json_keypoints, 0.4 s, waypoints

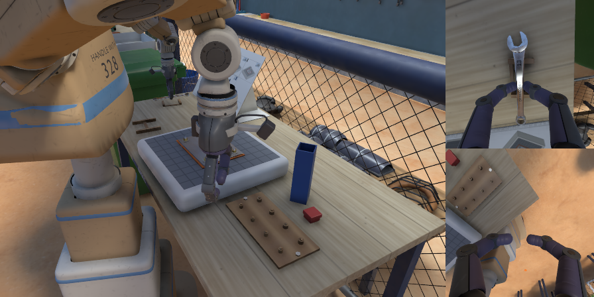R 290 -307 257, 0 0 -100, -38 -93 0, 21, tips 0 -19 130, 0 19 131. L 199 742 43, 0 -2 -100, -15 99 -2, 8, tips 0 13 145, 0 -12 146. Base. Camera 235 -757 599, 12 86 -50, 99 -14 -1
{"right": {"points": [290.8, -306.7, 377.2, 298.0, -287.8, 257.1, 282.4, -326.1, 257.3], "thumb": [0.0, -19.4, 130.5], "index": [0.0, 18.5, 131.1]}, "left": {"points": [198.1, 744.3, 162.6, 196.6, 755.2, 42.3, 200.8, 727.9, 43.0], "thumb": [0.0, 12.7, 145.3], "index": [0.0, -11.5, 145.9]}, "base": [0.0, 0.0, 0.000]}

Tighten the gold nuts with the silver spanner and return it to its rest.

{"right": {"points": [290.7, -307.1, 377.1, 298.0, -288.0, 257.0, 282.3, -326.4, 257.2], "thumb": [0.0, -19.2, 130.4], "index": [0.0, 18.6, 131.0]}, "left": {"points": [217.0, 591.2, 205.8, 213.6, 597.7, 85.7, 224.7, 581.1, 86.1], "thumb": [0.0, -3.2, 137.8], "index": [0.0, 11.7, 134.3]}}
